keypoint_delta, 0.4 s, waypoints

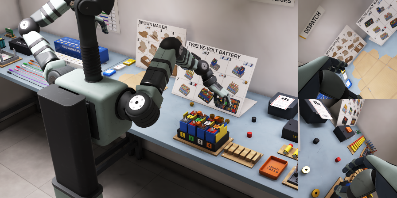R 277 955 1570, 0 100 -1, 84 0 -55, 30, tips 13 18 105, 19 61 105, 5 61 105, -8 34 55. L -279 687 1844, 0 100 0, -63 0 -78, 81, tips 13 10 103, 18 -89 104, 3 -89 105, -11 -90 102. Base. Camera 1087, -3 50 87, 100 6 0

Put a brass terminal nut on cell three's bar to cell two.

R539566550494501475510500529t500500500i500500500m500501500r500500500 L501500499499500501499500501 B500500500
